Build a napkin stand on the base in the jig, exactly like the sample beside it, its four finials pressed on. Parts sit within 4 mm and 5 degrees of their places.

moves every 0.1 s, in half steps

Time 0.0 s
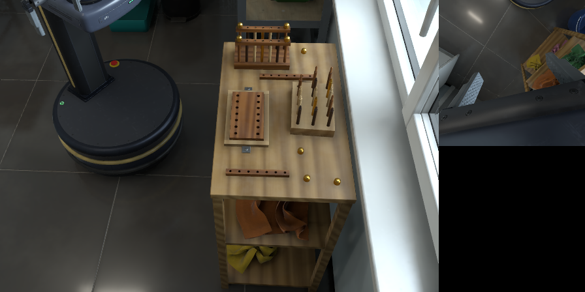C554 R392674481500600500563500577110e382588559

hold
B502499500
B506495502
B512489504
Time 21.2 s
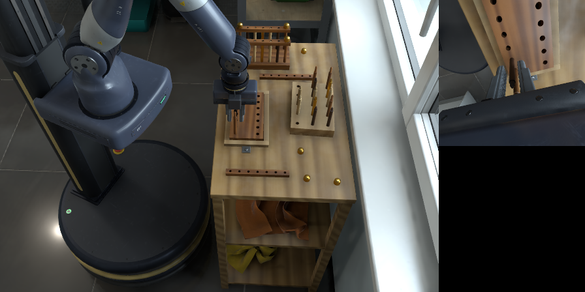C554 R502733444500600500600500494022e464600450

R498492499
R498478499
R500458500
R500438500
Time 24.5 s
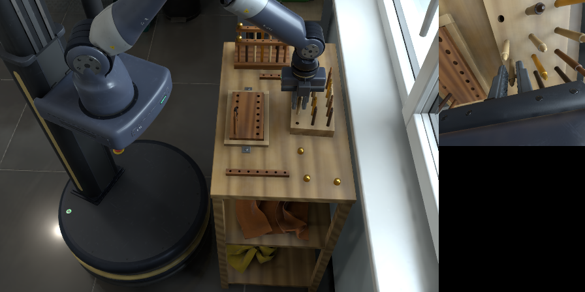C554 R547732453500600500600500494012e485616454

hold
hold
hold
R496496500
R497492501
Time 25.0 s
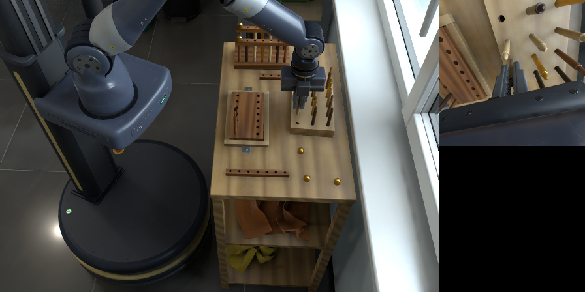C554 R547731453500600500600500494008e484616455

R498476499
R498452499
R477448498
R438470496
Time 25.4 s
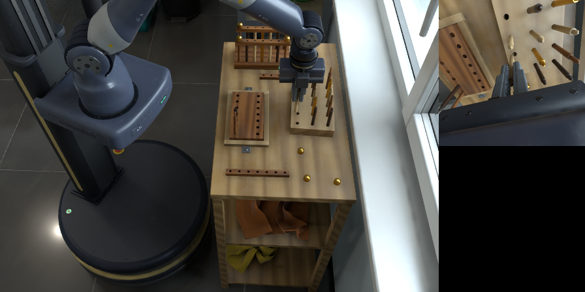C554 R543723453500600500600500494008e480612455

R410492494
R400498494
R397498495
R395496494
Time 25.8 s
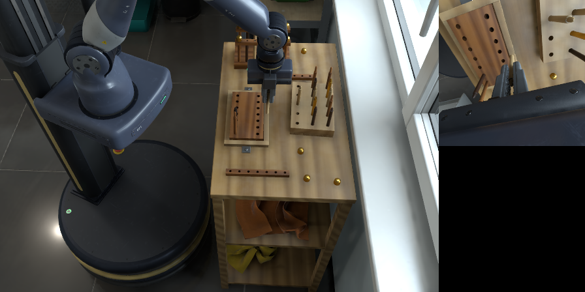C554 R522723452501600500600499494008e468602454

R402498493
R413498493
R432498495
R453498498
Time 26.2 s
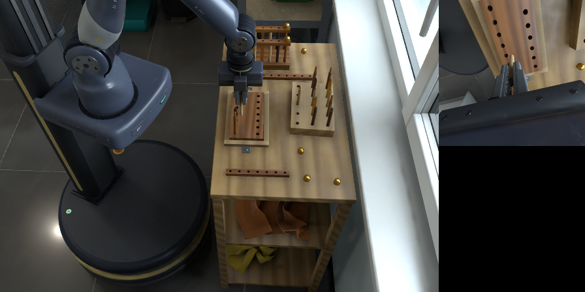C554 R506723451501600500600499494008e458596453

R472498498
R487500499
hold
hold
hold
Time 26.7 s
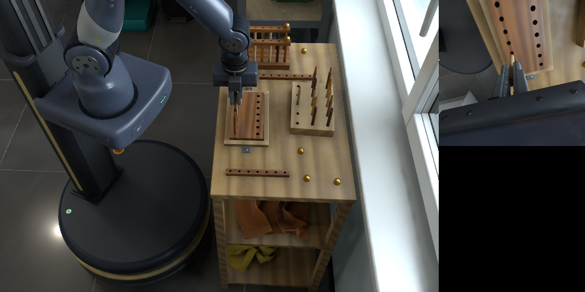C554 R503723450500600500600500494008e456595453

hold
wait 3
R498516499
R498532499
R498534499
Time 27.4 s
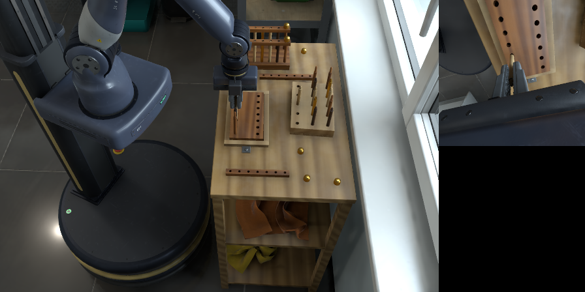C554 R503727450500600500600500494008e459596453

R498524499
R498512499
hold
hold
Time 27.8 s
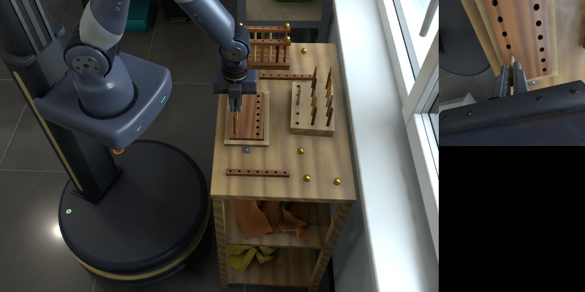C554 R503730450500600500600500494008e462598453

R498510499
R498518499500500500514
R498514499
hold
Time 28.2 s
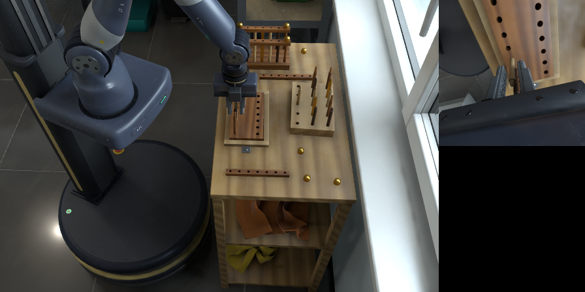C554 R503732450500600500600500494022e464599453

hold
hold
R500494500
R500484500
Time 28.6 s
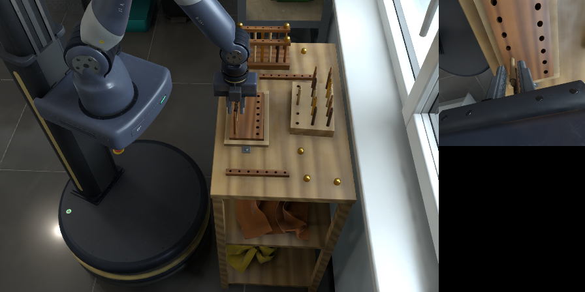C554 R503732450500600500600500494022e464599453

R498464499
R499446497
R503428499
R511420501
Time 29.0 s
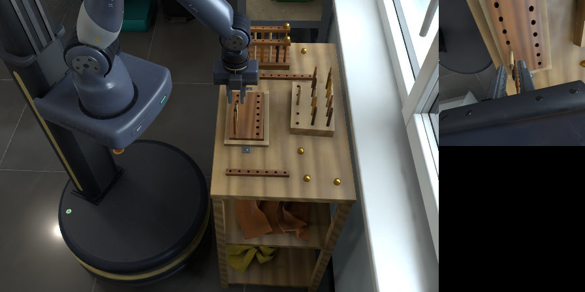C554 R503719450500600500600500494022e455594453

R538430500
R568452500
R590482501
R600504502
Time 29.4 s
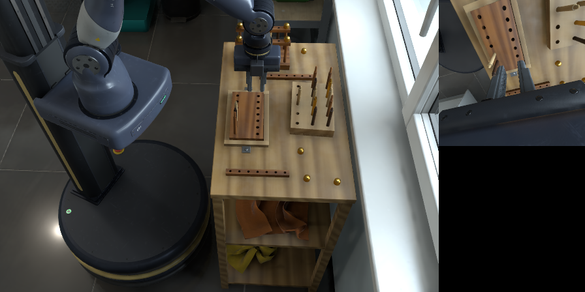C554 R519711451500600500600500494022e455594454

R603516501
R601516500
R601516500
R598516501
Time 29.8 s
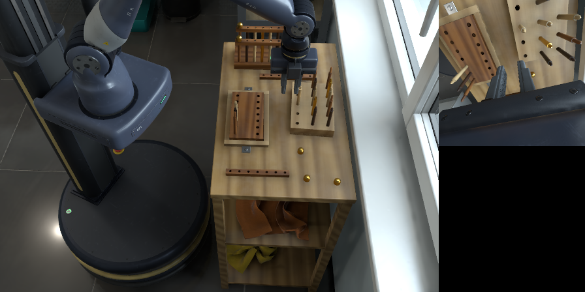C554 R541714451500600500600500494022e472605454

R588514501
R572510500
R553506500
R533504500
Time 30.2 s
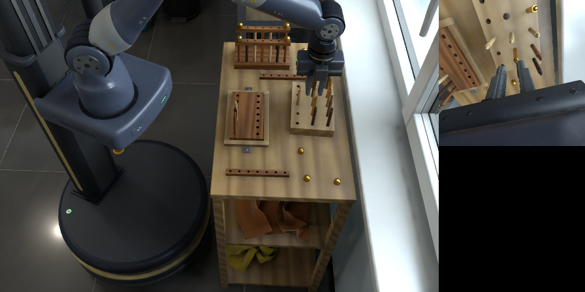C554 R555717451500600500600500494022e483615454

R515502500
hold
hold
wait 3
R496496498
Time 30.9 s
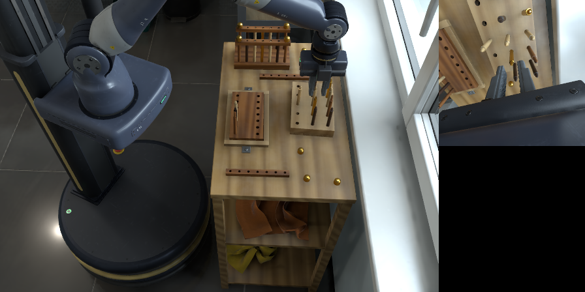C554 R557717452500600500600500494022e484616454

hold
hold
hold
R498522499
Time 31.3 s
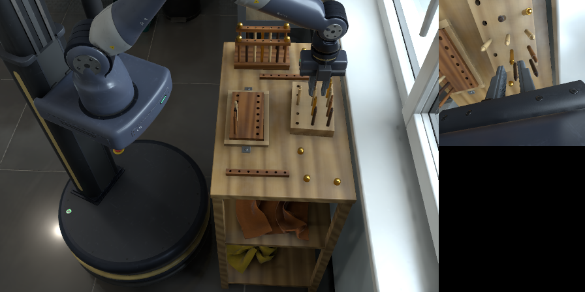C554 R557717451500600500600500494022e484616454

R496544500
R496556500
R498554499
R498542499
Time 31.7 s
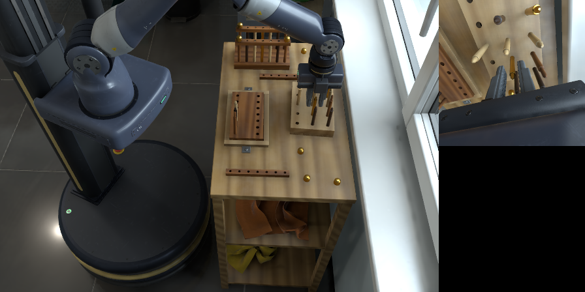C554 R557729451500600500600500494022e488621454

R498526499
hold
R498502499
R498498499500500500478
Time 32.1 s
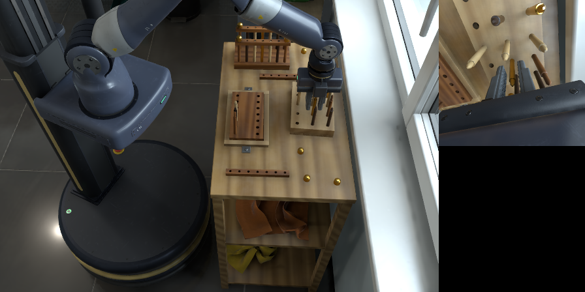C554 R557732451500600500600500494022e490623454

hold
hold
hold
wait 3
R498494499
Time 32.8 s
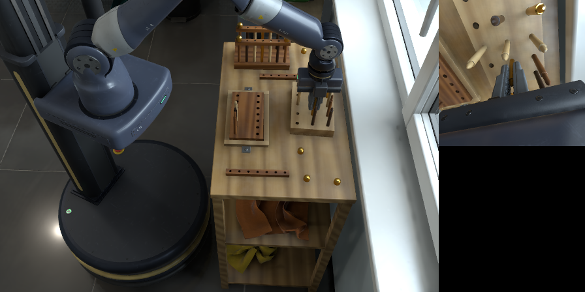C554 R557732451500600500600500494008e490623454

R498486499
R498462499
R491444500
R459456503
